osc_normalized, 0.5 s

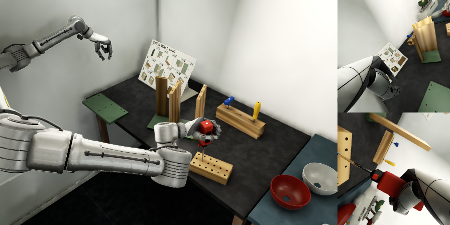R 762 -342 975, 38 -91 -14, 92 38 3, 0, tips 18 42 129, 24 56 131, 6 50 130, -10 56 129. L 753 435 1072, 4 -5 -100, -87 49 -6, 5, tips 16 -35 134, 17 -66 135, 7 -47 80, -11 -44 71. Base. Camera 27 -770 1736, 57 55 -61, 70 -71 0

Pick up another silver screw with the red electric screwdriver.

[0.001, 0.007, -0.032, 0.000, 0.000, 0.000, 1.00, 0.000, 0.000, 0.000, 0.000, 0.000, 0.000, 0.000, 0.000, 0.000, -0.006, -0.004, -0.004, -0.002, 0.001, 0.001, 0.000, 0.000, 0.000, 0.89, 0.000, 0.000, 0.000, 0.000, 0.000, 0.000, 0.000, 0.000, 0.000, 0.000, 0.000, 0.000, 0.000, 0.000, 0.000]
